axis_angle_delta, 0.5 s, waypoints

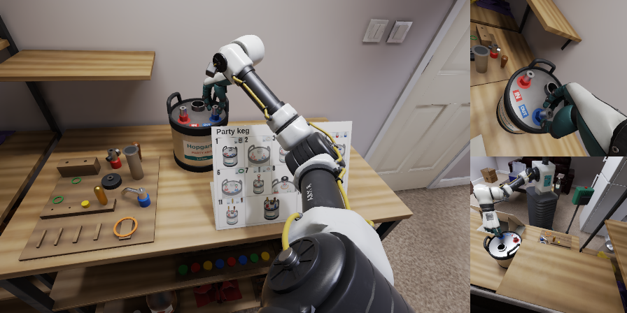R 487 -610 233, -2 -1 -100, 98 -18 -2, 22, tips 14 28 124, 24 66 125, 6 65 125, -10 42 58, -22 42 53. Base. Head -56 38. Camera 81 -78 609, 38 -65 -65, -83 -56 7

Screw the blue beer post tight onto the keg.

position: 0.2 -0.4 0.1; rotation: 0.02 -0.01 1.00 41.4; gripper: 0.1; thumb: 0.1 0.5 0.0; index: 0.0 -0.5 -0.1; middle: 0.1 -0.4 -0.1; ring: 0.0 -0.2 0.8; little: 0.1 -0.3 0.7
base: 0.0 0.0 0.0
